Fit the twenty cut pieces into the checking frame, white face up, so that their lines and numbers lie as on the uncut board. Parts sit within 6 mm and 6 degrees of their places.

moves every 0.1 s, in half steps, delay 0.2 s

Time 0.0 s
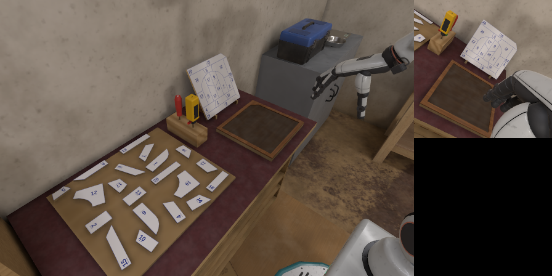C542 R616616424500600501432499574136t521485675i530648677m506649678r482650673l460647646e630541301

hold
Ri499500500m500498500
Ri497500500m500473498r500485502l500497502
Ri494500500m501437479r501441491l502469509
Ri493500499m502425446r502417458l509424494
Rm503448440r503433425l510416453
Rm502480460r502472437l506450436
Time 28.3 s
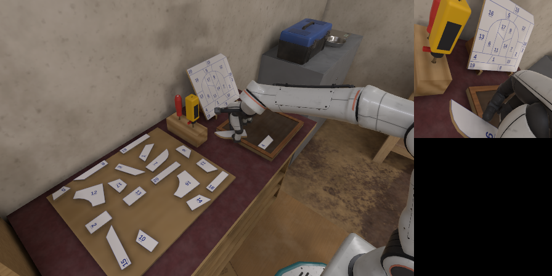C542 R530661435498600499494501600019t524538655i524593657m509564589r486560580l469560572e609570331

R553504546502538496500
R553508544500538496500
R551516542500540498500
R549524540500540498500
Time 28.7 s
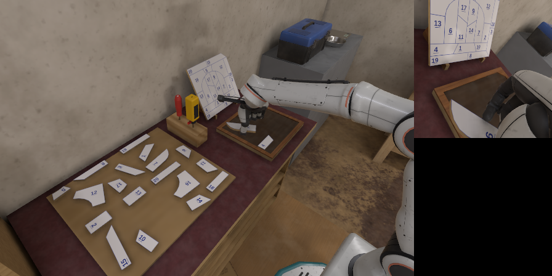C542 R542660445497600500523501597019t524538655i524593657m509564589r486560580l469560572e607572336

R544534535500538498500
R532546528500536498500
R523550518500532498500
R511544509500522498500
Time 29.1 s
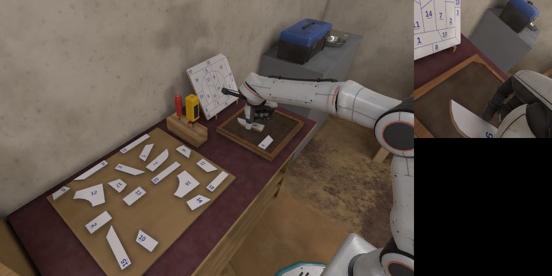C542 R552666453497600500550501586019t524538655i524593657m509564589r486560580l469560572e603576343

R506530502502510498500
hold
hold
hold
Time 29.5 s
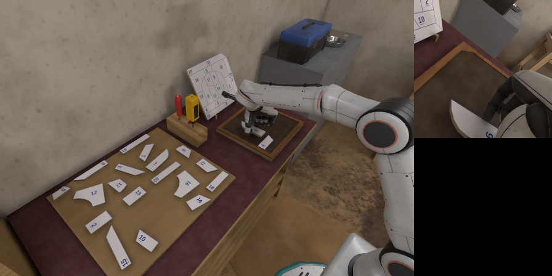C542 R555675456498600500564501577019t524538655i524593657m509564589r486560580l469560572e599581349

hold
R506504500502502500500
R512508501504504502500
R514510499
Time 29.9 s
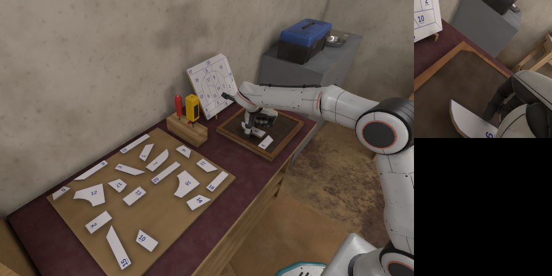C542 R555675456498600501564500576019t524538655i524593657m509564589r486560580l469560572e599581349

R510508499502502502500
R504508500
R502506500
R502506498
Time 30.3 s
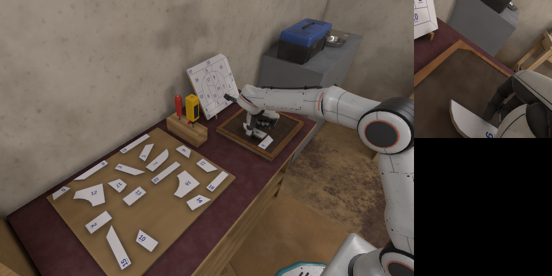C542 R557678456497600503566500575019t524538655i524593657m509564589r486560580l469560572e600580348

R502506498
R502508498
R502508498
R504506498
